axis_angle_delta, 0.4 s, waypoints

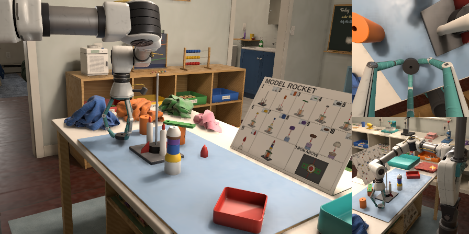R 517 24 37, 0 0 -100, -83 -55 0, 46, tips 0 -28 199, 26 15 199, -26 15 199. Camera -2 -1073 456, 55 79 -27, 83 -56 4

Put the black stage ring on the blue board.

position: 0.0 0.0 -1.5; gripper: 3.1; thumb: 0.0 0.4 -0.1; index: -0.6 -0.4 -0.2; middle: 0.6 -0.4 -0.2
